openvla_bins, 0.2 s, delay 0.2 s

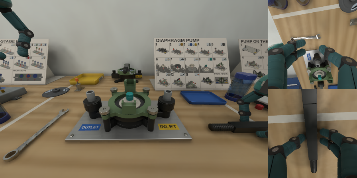R 340 100 249, 0 90 43, 2 43 -90, 31, tips 0 -24 146, 12 24 146, -12 24 147. L -297 -90 212, 1 90 43, 19 -42 89, 28, tips 0 23 145, 12 -23 147, -12 -23 147. Base. Head 0 25. Camera 216, 0 -91 -42

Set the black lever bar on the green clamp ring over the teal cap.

128 128 128 128 128 128 33 128 127 128 128 124 128 128 128 128 128 128 128 128 128 128 58 128 128 128 128 128 128 128 128 128 128 128 128 128 128
